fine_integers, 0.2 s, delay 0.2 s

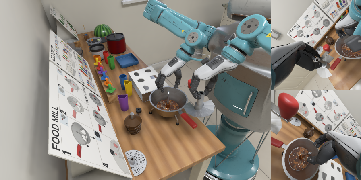R 438 -118 947, 0 0 -100, 97 -25 0, 48, tips 15 15 125, 24 78 126, 6 78 126. L 433 52 1032, 0 0 -100, -97 25 0, 13, tips 16 -33 125, 24 -61 125, 6 -61 126. Base. Camera 799 338 1404, -31 -71 -63, -89 45 -8
43785,-11843,94680,24788,19261,-34,4807,1527,1523,12465,2351,7814,12586,635,7845,12555,43337,5176,103197,-19247,24826,30,1276,1588,-3292,12455,2407,-6054,12491,616,-6082,12561,0,0,0

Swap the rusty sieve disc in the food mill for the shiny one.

43766,-11889,94510,24804,19271,-7,4222,1527,2023,12465,2352,7414,12586,635,7545,12555,43311,5174,103258,-19248,24828,14,0,1788,-5291,11755,2206,-5056,12119,574,-5008,12095,-2,14,1
